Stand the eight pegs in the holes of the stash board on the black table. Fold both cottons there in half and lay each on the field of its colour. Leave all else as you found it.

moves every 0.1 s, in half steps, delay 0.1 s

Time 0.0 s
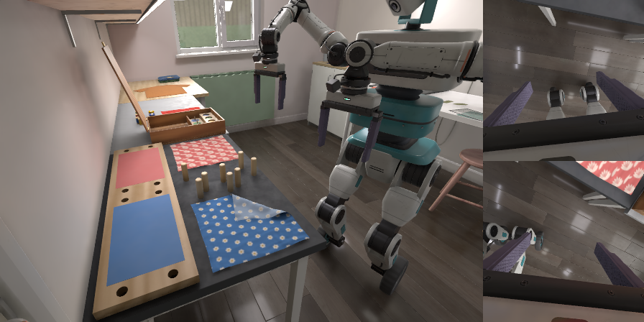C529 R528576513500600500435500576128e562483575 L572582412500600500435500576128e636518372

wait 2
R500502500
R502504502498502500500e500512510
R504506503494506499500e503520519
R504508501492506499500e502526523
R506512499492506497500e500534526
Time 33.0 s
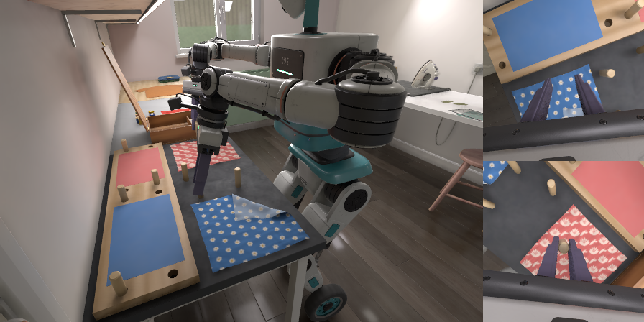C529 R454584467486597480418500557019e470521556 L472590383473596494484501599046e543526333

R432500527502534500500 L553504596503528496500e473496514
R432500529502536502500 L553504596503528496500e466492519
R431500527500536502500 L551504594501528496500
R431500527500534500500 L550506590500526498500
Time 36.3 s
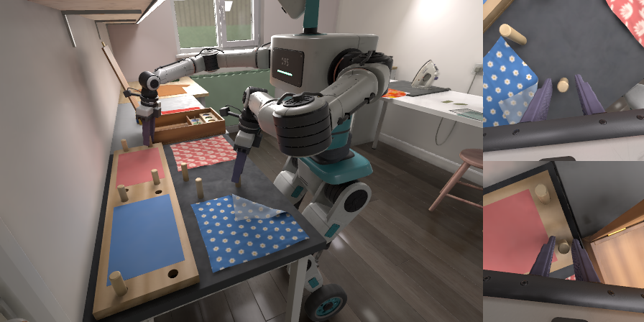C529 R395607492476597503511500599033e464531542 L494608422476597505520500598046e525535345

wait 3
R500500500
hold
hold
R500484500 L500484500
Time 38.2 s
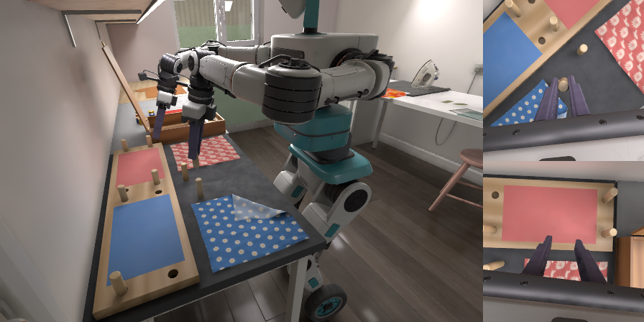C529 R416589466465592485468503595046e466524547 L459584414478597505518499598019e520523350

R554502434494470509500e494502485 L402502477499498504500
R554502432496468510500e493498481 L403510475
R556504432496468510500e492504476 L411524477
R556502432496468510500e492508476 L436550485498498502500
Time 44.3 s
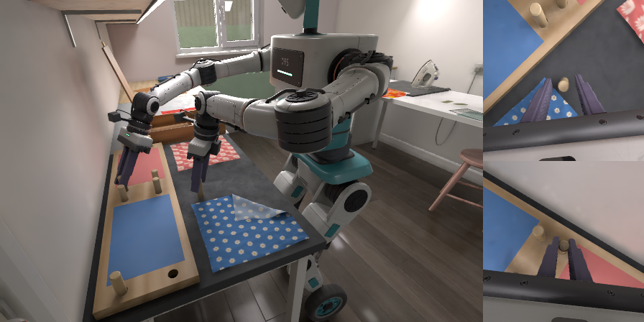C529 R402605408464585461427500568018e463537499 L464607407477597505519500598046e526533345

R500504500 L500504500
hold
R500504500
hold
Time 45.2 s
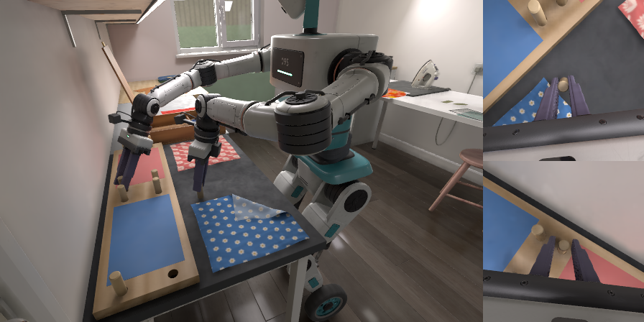C529 R402606408464585461427500568032e463538499 L464608407477597505519500598019e526534345

R500438502 L500436498
R503422509502498500518 L501418492500498500500
R515428531506490499500 L499416469500488500500
R524448559511482498500 L498428443500480500500
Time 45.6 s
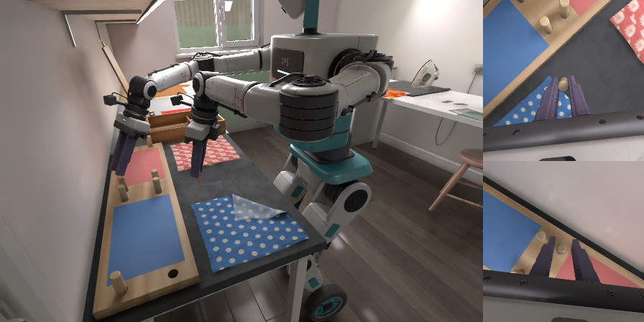C529 R403591409464585461426499567032e462532501 L464592406476597504518500598019e526528344

R531476578513474498500 L497456422500472500500
R537502590515470496500 L497482412500466500500
R539516594517470495500 L497494408500466500500
R539518594517470495500e503488578 L498498406498466500500e524500488
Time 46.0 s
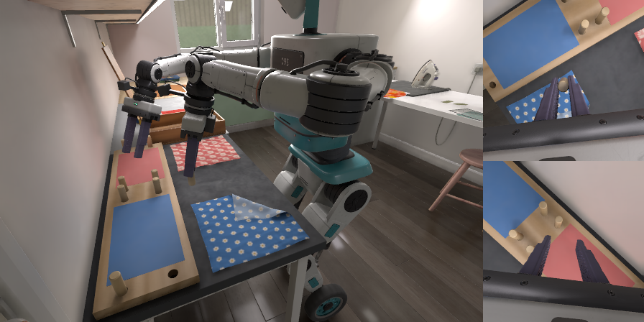C529 R410587427473589464414495551050e460528517 L463584388475597499495499600019e534524339

R539516594517470497500e508486574 L498500406498464500500e531496483
R540516596517470497500e512494575 L498500406500464500500e536496482
R540516596517468495500 L500502407500466500500
R538518596517468495500 L500502407498466500500
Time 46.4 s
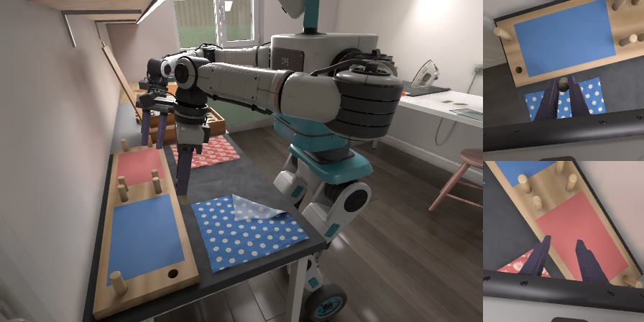C529 R419591448482594470405491530050e462526535 L462584367477597493468499595019e542523334

R538516596517470495500 L498500406498466500500
R538516596517470497500 L497500408500464500500
R536514595517470497500 L499508409500464500500
R536514595517470495500e529494558 L499518413498468500500
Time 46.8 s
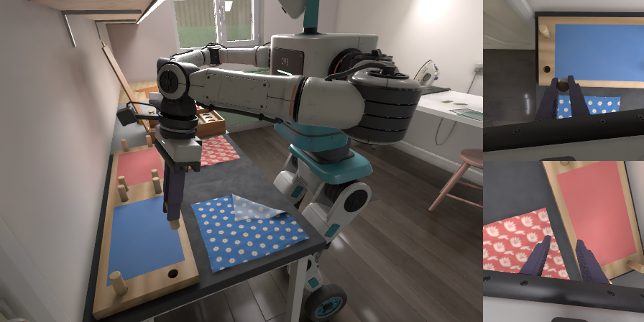C529 R428594469490597479401491505050e467526549 L462584346480597487444499583019e546524332

R536514595517470495500e529494554 L499544435498476502500
R536514595517470497500e532500552 L499568461498486502500
R536514595517472497500e536500553 L499566482498494500500
R535514593515472496500e536500549 L501546496500498500500
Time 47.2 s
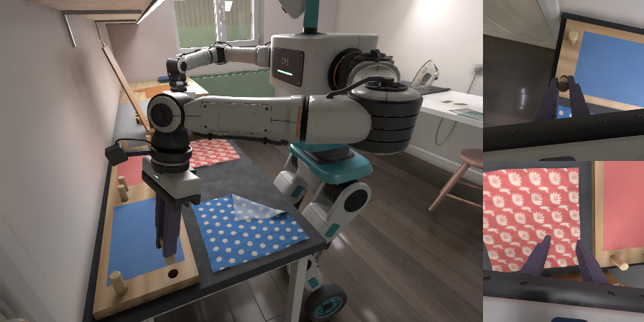C529 R436597491496599489402494481050e474526562 L462595333483597483431500573019e547527332

R532524587515474496500e535504543 L502524502
R528534574513478496500e529508533
R517536543509486497500e517508519
R507536517504494499500
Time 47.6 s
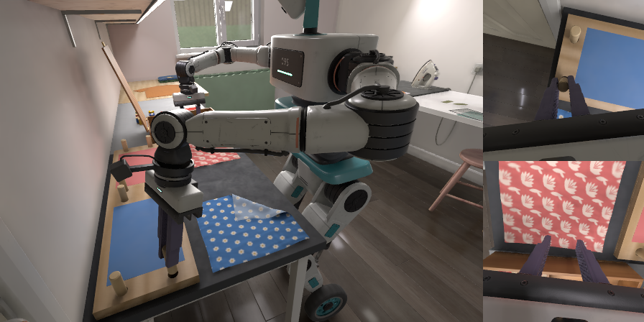C529 R443603508500600499407499463050e482527572 L462600333483597483431500572019e547530332

R501524504
hold
R500500500
hold
L498502500
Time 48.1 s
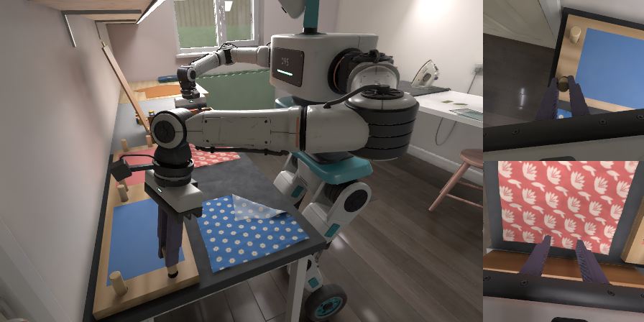C529 R443607509500600500408500462050e482528572 L462600333483597484431500572019e547530332

L498506500
L498512500
L498516500
L500518500
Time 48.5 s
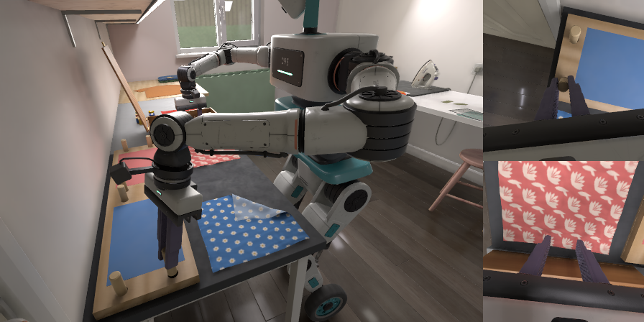C529 R443607509500600500408500462050e482528572 L461602333483597484431500572019e547530332

L500518500
L500520500
L500516500
L500512500500500500514
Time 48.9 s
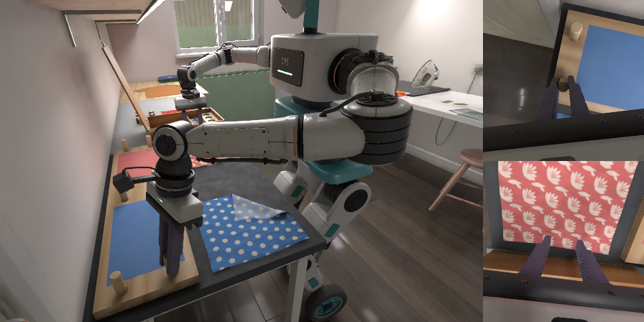C529 R443607509500600500408500462050e482528572 L461606333483597483431500572019e547532332

L500506500
L500504500
hold
hold
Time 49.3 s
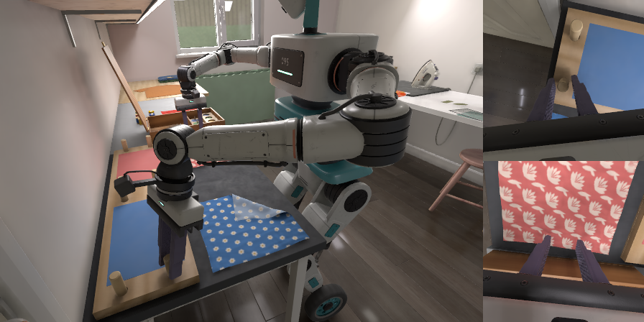C529 R443607509500600500408500462050e482528572 L461607333483597484431500572033e547532332

hold
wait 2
L500482500
L500462500
L500438502
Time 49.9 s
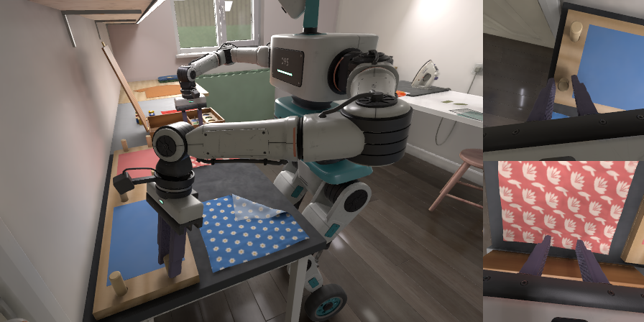C529 R443607509500600500408500462050e482528572 L461604333482597483431500572033e547532332

L501422508500498500518
L500426535502490500500
L501446563504482499500
L500476585504478499500e467484515
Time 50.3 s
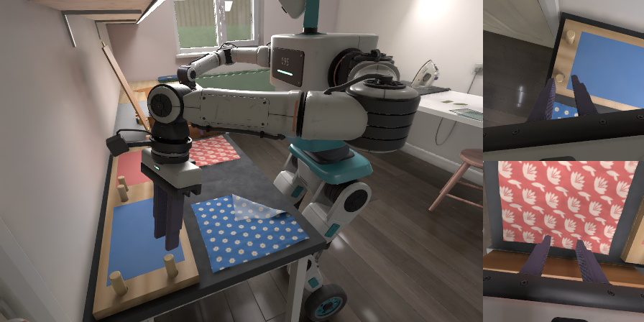C529 R443607509500600500408500462050e482528572 L462589339483597484427499569033e547527332

L498500595505476497500e462490518
L499510599507474497500
L499512601506474499500
L499512601506474499500
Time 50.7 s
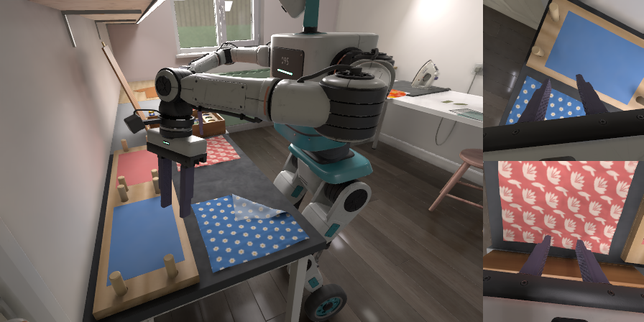C529 R443607509500600500408500462050e482527572 L462589360488598484416498554051e538525336

L499510601506474499500
L499510599506474499500
L499510599506474499500
L499512601506474499500
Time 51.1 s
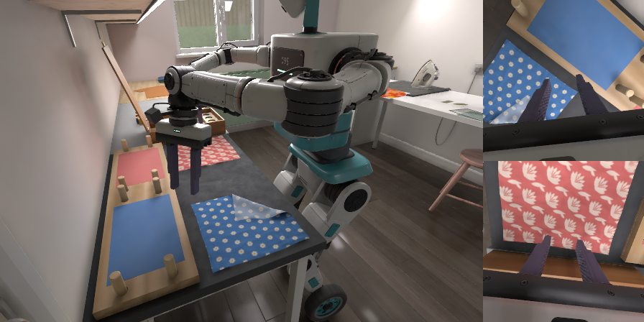C529 R443607509500600500408500462050e482527572 L462591382491599486407497535051e527526343

L501512602506474499500
L499510599508474499500
L499510599508474499500
L499510601506474499500e455502559
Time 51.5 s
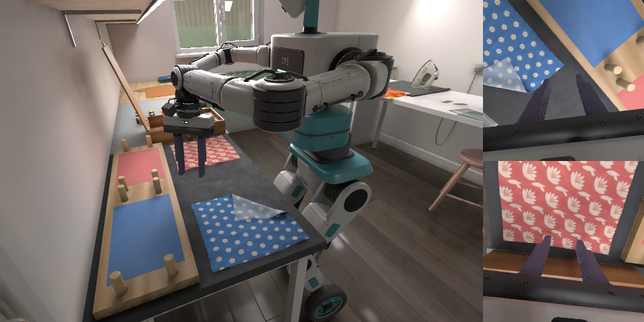C529 R443607509500600500408500462050e482527572 L462593405495599490401496516051e516528354

L499510601506474499500
L497508601506474499500
L499508601506474499500
L499512601506474499500
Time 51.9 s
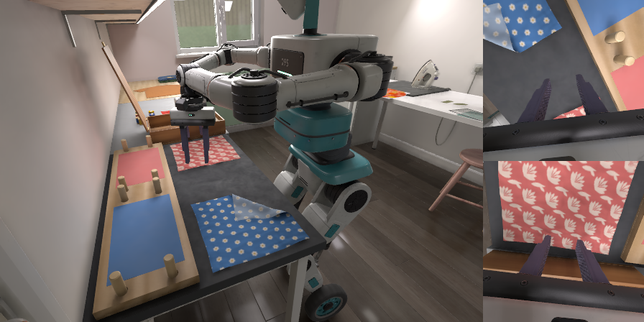C529 R443607509500600500408500462050e482528573 L462595428498600493400497495051e507529369

L497512599506474501500
L497510599506474501500
L499510599506476499500
L499522591506478499500
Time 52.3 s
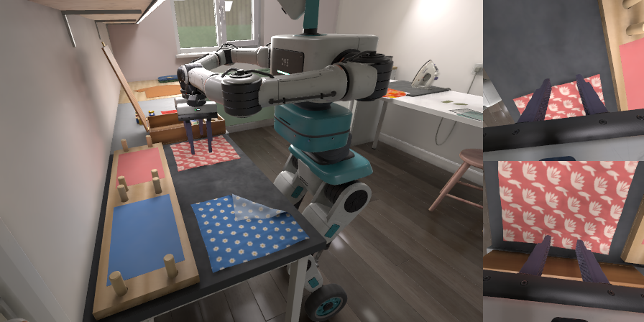C529 R443607509500600500408500462050e482528572 L461598450500600497403499475051e501532386

L499532577506480501500
L498538548504488503500
L499536520
L499522504502500500500
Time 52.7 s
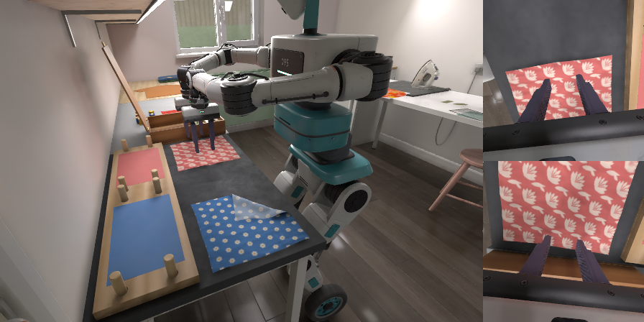C529 R443607509500600500408500462050e482528572 L461605465500600499407500463051e499535400

hold
hold
hold
R505516497 L500516498
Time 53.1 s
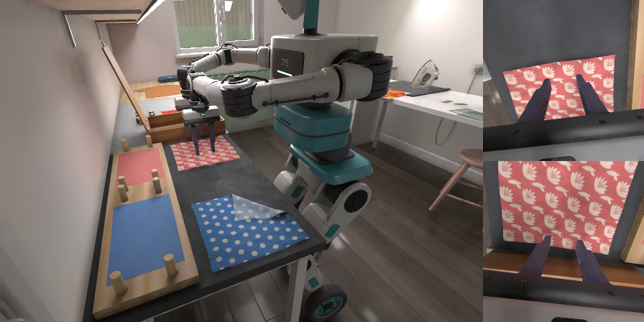C529 R443607509500600500408500462050e482528573 L461607465500600500407500463051e499537400

R507534493500502500500 L501534496
R505542495 L503542494500498500500
R502540498500502500500 L503540496
R500530500 L500530498
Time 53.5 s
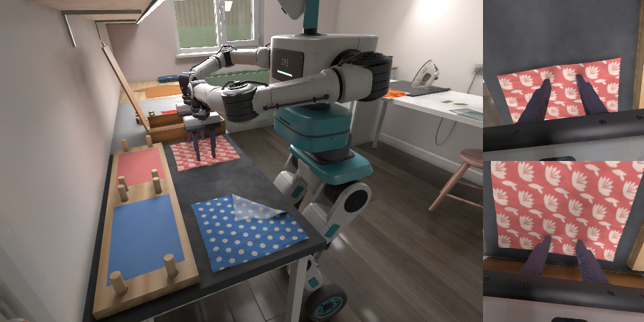C529 R444614508500600500407500463050e482530572 L462614464500600500407500463051e500540399

R500518500 L500518498
R500508500
hold
R500504500500500500500
hold
R500504500500500500490 L500504500500500500490
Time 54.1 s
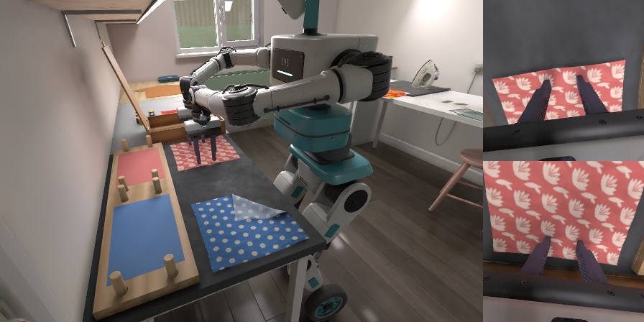C529 R444617508500600500407500463050e481532571 L462617464500600500407500463051e500542399

R500506500500500500490 L500506500500500500490
R500508500500500500490 L500508498500500500490
R500506500
R500506500500500500490 L500506500
R500504500500500500490 L498504498498500500490
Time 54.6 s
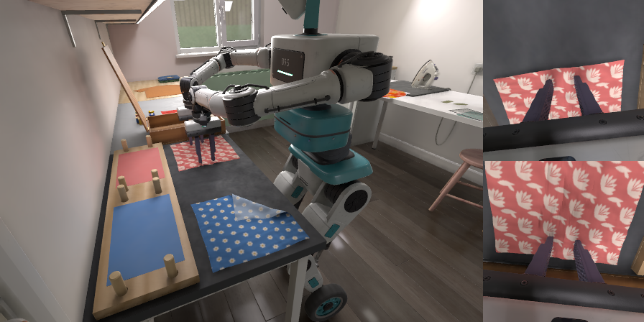C529 R444617508500600500407500463041e481532571 L462617464500600501407500463041e500542399

R500504500500500500490 L498504498498500500490
L500504500500500500490
R500506500500500500490
R500504500500500500490 L498504498500500500490
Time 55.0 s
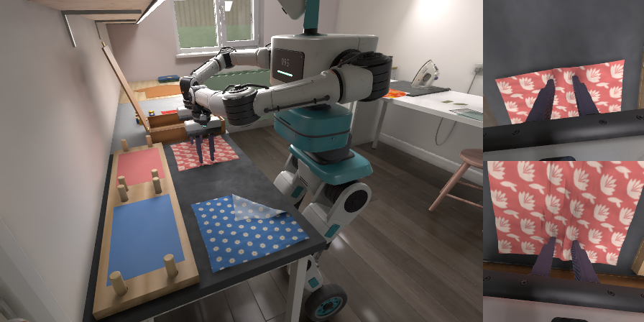C529 R444617508500600500407500463031e481532571 L462617464500600500407500463031e500542400

R500504500500500500490 L498504498500500500490
L498504498500500500490
L498506498498500500490
R500504502500500500490 L500504498498500500493
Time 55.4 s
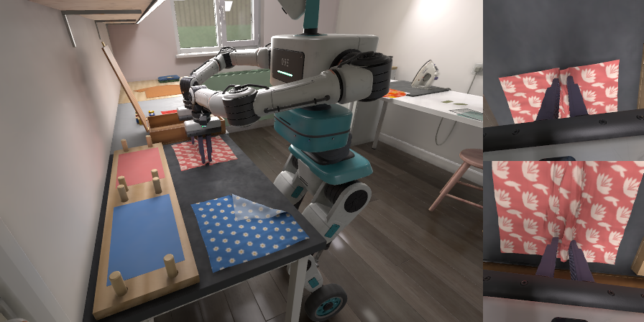C529 R444617508500600500407500463021e481532571 L462617464500600500407500463012e500542399

R498502502500500500490 L500502498500500500494
R498498502500500500490 L500500498
R500496502 L500496500
R500496500500500500494
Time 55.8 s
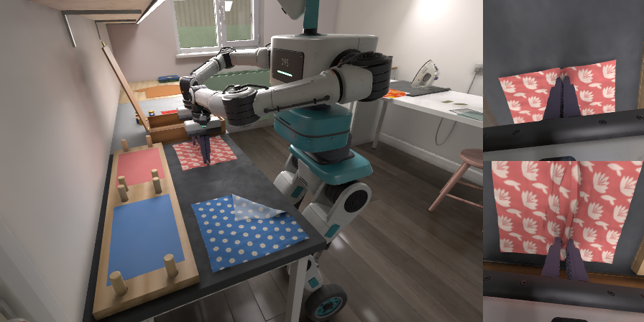C529 R444617508500600500407500463011e481532571 L462617464500600500407500463002e500542399

R500498500500500500489 L500498500
hold
R500500500
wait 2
R500484500 L500484500
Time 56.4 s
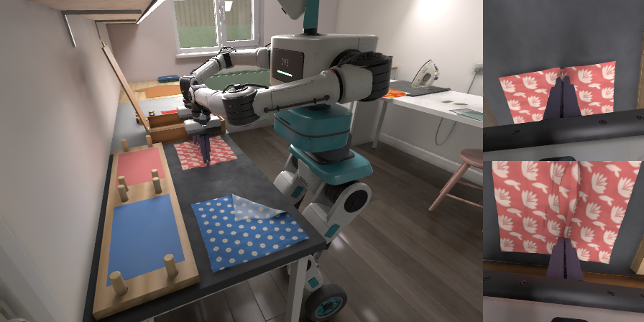C529 R444616508500600500407500463002e481531571 L462617464500600500407500463002e500542399

R500466498500500502500e505484507 L500466500500500502500
R500446498497500504500e509480510 L500446500497500504500
R500430500497500504500e510478512 L500428502497500504500
R500418500497500504500 L500418502497500504500
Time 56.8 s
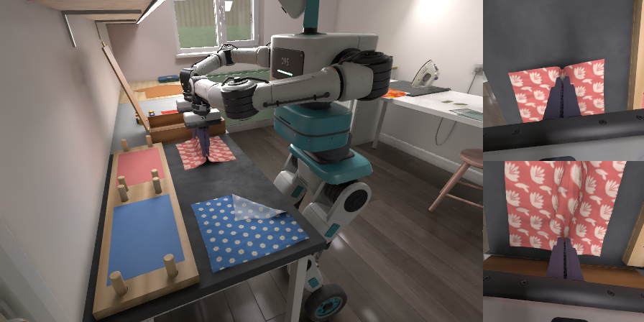C529 R444607508498600499407498463002e483529573 L462607464498600499407498463002e499538398

R496414497499500506500 L498414498497500506500e499460494
R490416488497500508500 L490414490496500510500
R478420476494500511500 L479420480494500511500
R462430463493498519500 L464432463491500517500
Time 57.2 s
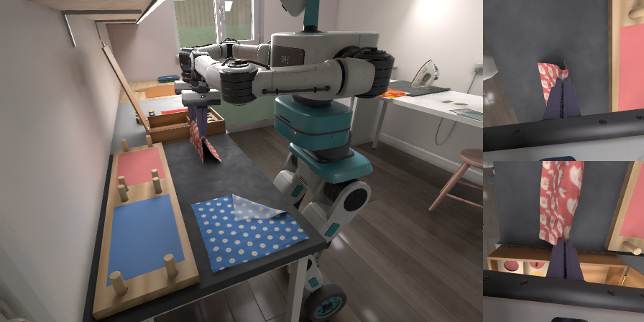C529 R442588506492600496407491463002e485523575 L460588462492600497408491463002e499528397

R448442449492498523500 L450442451490498523500
R437456439489498527500 L441454441489498527500
R432466436487500528500 L433466438489500527500
R427474439487500528500 L429476441489500527500
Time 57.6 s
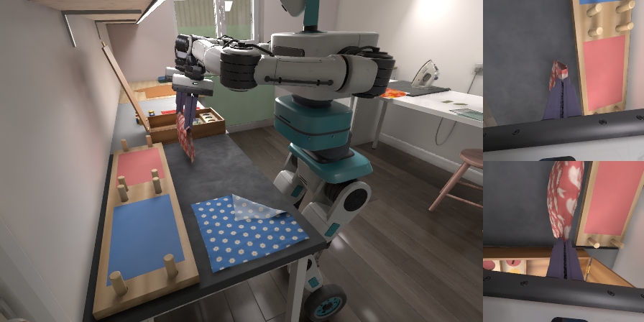C529 R430576495475596490411473463002e480520570 L448576451474596489411472463002e500519393

R425480443489498527500e477494468 L426482445490498525500
R422488448490498523500e480494472 L424488448490498523500
R420492456490500521500 L423492454490500521500
R419498462491500519500 L419498462493500519500
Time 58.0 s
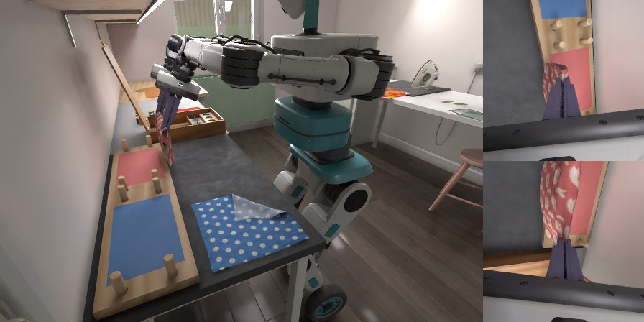C529 R413572483458589482418455466002e475519563 L432572439458589482418454465002e501517388

R419504464493500519500 L419504466493500517500
R419506466493500517500 L419506466493500515500
R419506466493500517500 L419504466493500515500
R417504465493500517500 L419504466493502517500
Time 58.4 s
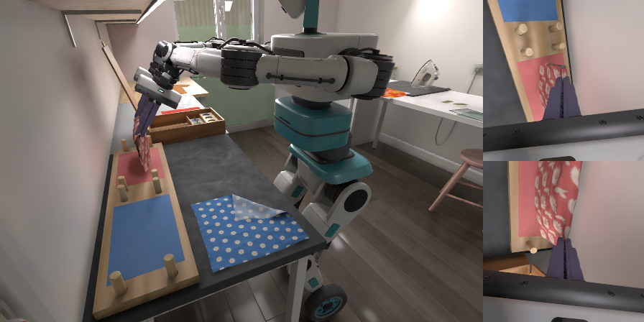C529 R395573474447582478424443468002e470521555 L413573431448582477424443468002e500518391

R419506466493500517500e481508458 L418504468493502517500
R422506468493500517500 L422506468493500517500
R428506471493500515500 L428508471495500515500
R449518479494500511500 L451518479496500511500
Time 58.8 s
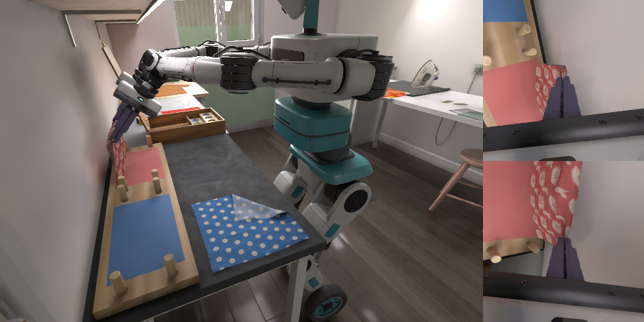C529 R377574467438574474432433471002e465524546 L396574423438574473432433472002e499522397

R473530491497500508500 L475530492
R503536505 L501534504499502504500
R524536512 L523536510
R534536516 L536536514
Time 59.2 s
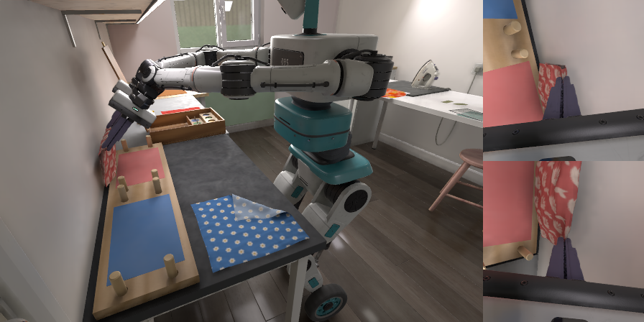C529 R374580466435571472435429473002e464528542 L392580422435571473435429473002e499526401

R538534517 L540534517
R540534517500500500500 L540532517
R540532517 L540532517
R540532517 L540534517
